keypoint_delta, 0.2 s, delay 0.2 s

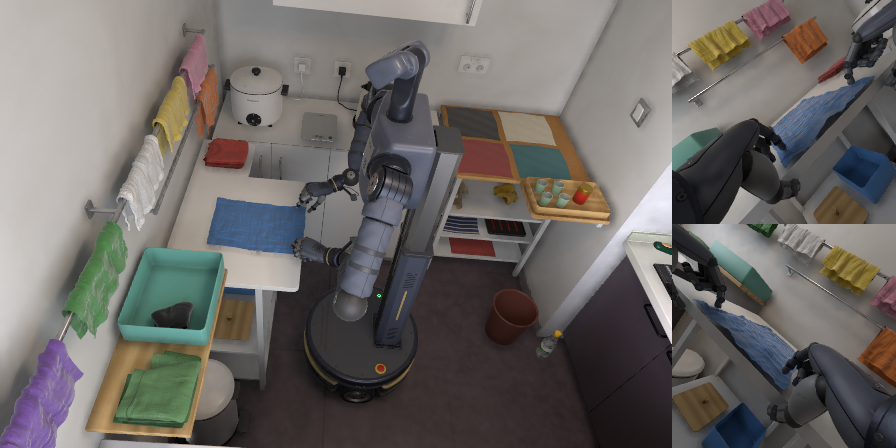R 1 1363 1355, -53 82 -23, -75 -58 -33, 31, tips 15 15 125, 15 79 126, 6 44 74, -10 40 66, -21 39 60. L -5 1362 1123, -51 82 25, 74 57 -36, 30, tips 15 -16 125, 15 -78 125, 6 -43 74, -10 -40 66, -21 -39 60. Base. Camera 1370, 7 73 68, 100 -9 0

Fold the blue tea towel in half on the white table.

R500504500503503502496498499t500500500i500500500m500500500r500500500l500500500 L500505500496498502502503498t500500500i500500500m500500500r500500500l500500500 B500500500
